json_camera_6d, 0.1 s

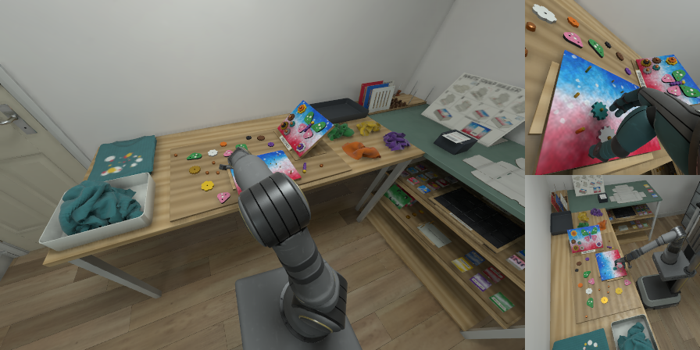R -50 6 753, 0 69 72, 30 -69 66, 59, tips 13 3 105, 18 75 105, 3 75 105. Base. Camera 622, 0 -69 -72
{"arm": {"position": [-0.050, 0.006, 0.753], "rotation": [-0.955, -0.216, 0.203, 0.297, -0.690, 0.660], "gripper": 0.059, "thumb": [0.013, 0.003, 0.105], "index": [0.018, 0.075, 0.105], "middle": [0.003, 0.075, 0.105]}, "base": [0.000, 0.000, 0.000]}

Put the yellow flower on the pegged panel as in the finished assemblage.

{"arm": {"position": [-0.113, 0.005, 0.752], "rotation": [-1.000, 0.002, -0.006, -0.006, -0.723, 0.691], "gripper": 0.061, "thumb": [0.013, 0.003, 0.105], "index": [0.018, 0.076, 0.105], "middle": [0.004, 0.076, 0.105]}, "base": [0.000, 0.000, 0.000]}
